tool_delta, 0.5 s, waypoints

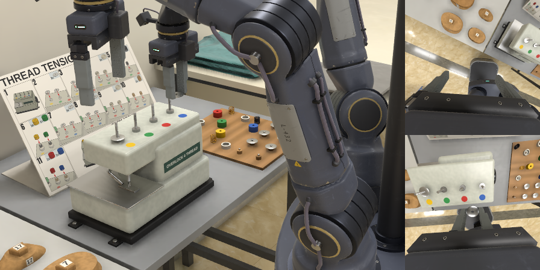R -73 541 1350, 0 100 0, 60 0 80, 29. L -166 378 982, 0 100 0, 28 0 96, 110. Base. Camera 808, -1 43 90, 100 3 0

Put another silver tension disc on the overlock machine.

R547419505500501500492 L500500500
